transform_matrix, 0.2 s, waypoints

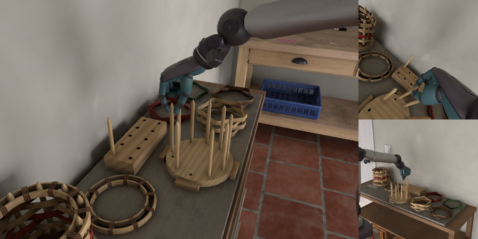R 627 55 179, 7 1 -100, 99 16 7, 0, tips 21 41 125, 22 61 125, 6 35 74, -9 33 67, -20 34 60. Base. Camera 390 637 525, 31 -80 -52, -93 -36 1
matrix: -0.156 0.985 0.067 0.627 0.988 0.156 0.013 0.055 0.002 0.068 -0.998 0.179; gripper: 0.000; thumb: 0.021 0.041 0.125; index: 0.022 0.061 0.125; middle: 0.006 0.035 0.074; ring: -0.009 0.033 0.067; little: -0.020 0.034 0.060
base: 0.000 0.000 0.000

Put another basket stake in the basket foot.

matrix: -0.157 0.985 0.068 0.624 0.988 0.156 0.012 0.060 0.002 0.069 -0.998 0.172; thumb: 0.021 0.047 0.123; index: 0.021 0.056 0.124; little: -0.019 0.034 0.060
